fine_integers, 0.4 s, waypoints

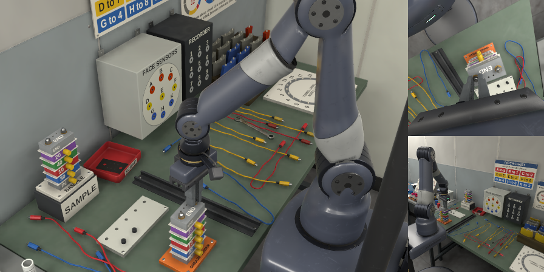R 348 139 165, 0 0 -100, 13 99 0, 12. Base. Camera -93 826 943, 42 -69 -59, -85 -52 1
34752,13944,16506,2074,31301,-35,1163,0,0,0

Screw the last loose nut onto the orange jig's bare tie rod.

34771,14014,16573,14834,27583,36,0,5,-8,1
